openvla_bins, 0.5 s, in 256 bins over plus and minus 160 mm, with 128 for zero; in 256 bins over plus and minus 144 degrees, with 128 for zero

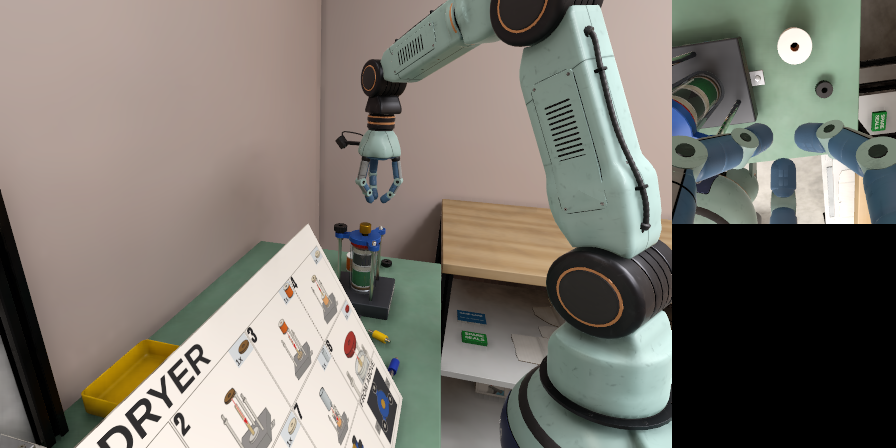R 92 -65 885, -3 94 35, 79 -19 58, 18, tips 0 -17 146, 15 8 146, -15 8 146. Base. Camera 448, 3 -94 -35

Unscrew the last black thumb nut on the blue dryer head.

77 146 67 127 172 144 35 128 128 128 128 128 128 128 128 128 128 128 128
